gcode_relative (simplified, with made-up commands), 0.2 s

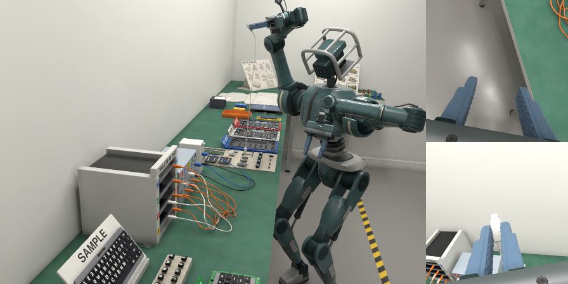R 451 -103 1481, 86 -46 -23, -47 -88 1, 11. L 412 271 1028, 47 15 -87, 30 -95 -1, 50. Base. Camera 1565 1257 1544, -54 -78 -31, -83 56 4

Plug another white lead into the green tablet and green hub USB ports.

T1 G91 G1 X-16.5 Y37.8 Z0.0 A0.3 B0.4 C0.2 S0.0
